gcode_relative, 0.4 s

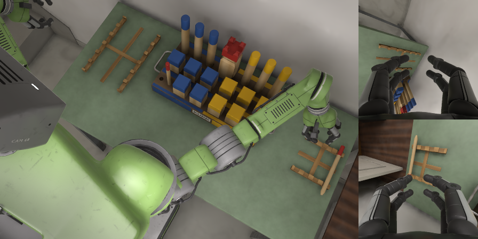R 523 -555 145, -10 -48 -87, -23 86 -45, 22, tips 18 -19 147, 18 19 146, -18 19 147, -18 -19 147. L 413 431 267, 56 -9 -83, 77 42 48, 38, tips 18 27 147, 18 -27 147, -18 -27 147, -18 27 146. Base. Camera 52 -308 1199, 26 17 -95, 50 -87 -2

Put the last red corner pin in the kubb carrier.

T1 G91 G1 X-8.2 Y-72.1 Z-51.1 A7.4 B-7.7 C-8.5 S22.3
T2 G91 G1 X0.0 Y-0.4 Z0.2 A0.0 B0.0 C0.0 S37.7
